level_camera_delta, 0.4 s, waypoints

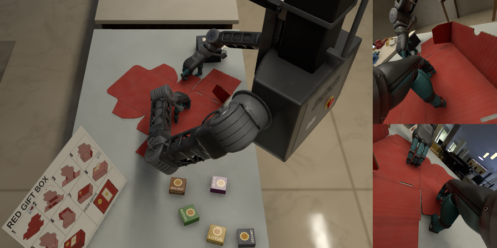R 31 1415 1447, -15 98 -8, -84 -17 -51, 27, tips 12 17 107, 17 75 108, 6 44 74, -10 40 66. L -8 1399 1223, 5 100 -1, -50 2 -86, 75, tips 15 3 124, 21 -91 125, 4 -84 124, -12 -92 122. Base. Camera 1416, 1 77 64, 100 -1 0

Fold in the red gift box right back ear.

R494480480497500502499t508502500i500500500m500500500r500501500 L500515489497500500497t500492501i501501500m499491503r500500500 B500500500
